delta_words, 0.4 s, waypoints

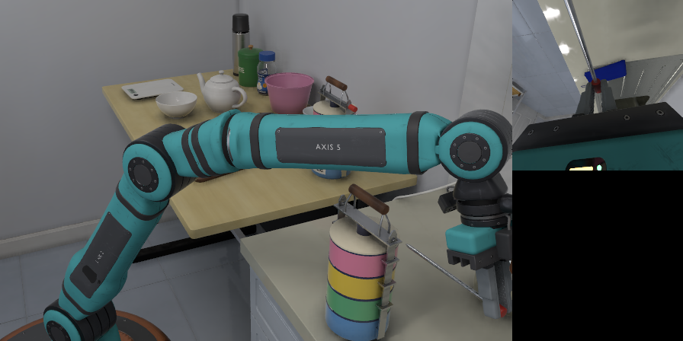R 324 515 603, 18 94 -30, 87 -1 50, 14. Base. Camera 753, 0 45 89, 100 1 0

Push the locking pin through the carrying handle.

R left 64 down 3 away 101 cw 1 close 14 B500500500
